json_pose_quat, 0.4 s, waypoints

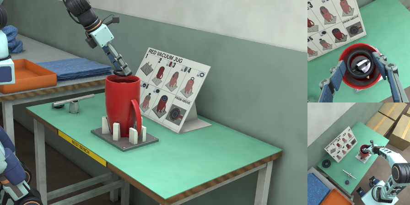R 467 -207 1000, 57 0 -82, 1 -100 1, 70. Base. Camera -118 -1653 1391, 43 85 -32, 90 -44 5
{"arm": {"position": [0.467, -0.207, 1.000], "rotation": [0.003, 0.954, 0.005, 0.301], "gripper": 0.070}, "base": [0.000, 0.000, 0.000]}

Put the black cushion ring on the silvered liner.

{"arm": {"position": [0.470, -0.203, 0.978], "gripper": 0.058}}
